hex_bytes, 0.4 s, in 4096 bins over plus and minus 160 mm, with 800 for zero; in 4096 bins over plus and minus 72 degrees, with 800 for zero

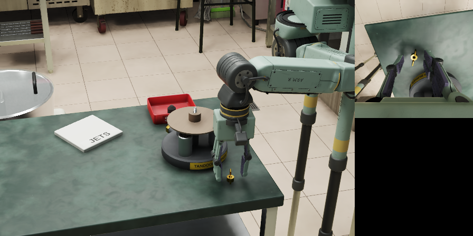R 127 771 1127, 0 100 0, -99 0 -12, 48. Base. Camera 803, 0 49 87, 100 0 0

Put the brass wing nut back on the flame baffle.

7FC7FF88D800800800995800800800
